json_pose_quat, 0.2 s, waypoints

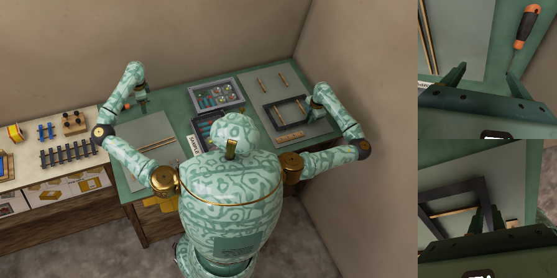R 471 -475 836, 0 -1 -100, -98 -20 0, 19. L 599 321 908, 0 0 -100, 98 21 0, 90. Base. Camera -387 210 2138, 52 -12 -85, -14 -99 5
{"right": {"position": [0.471, -0.475, 0.836], "rotation": [0.003, 0.775, -0.632, 0.004], "gripper": 0.019}, "left": {"position": [0.599, 0.321, 0.908], "rotation": [0.002, -0.629, -0.778, 0.000], "gripper": 0.090}, "base": [0.000, 0.000, 0.000]}

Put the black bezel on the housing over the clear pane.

{"right": {"position": [0.471, -0.474, 0.852], "rotation": [0.002, 0.775, -0.631, 0.001], "gripper": 0.010}, "left": {"position": [0.599, 0.320, 0.908]}}
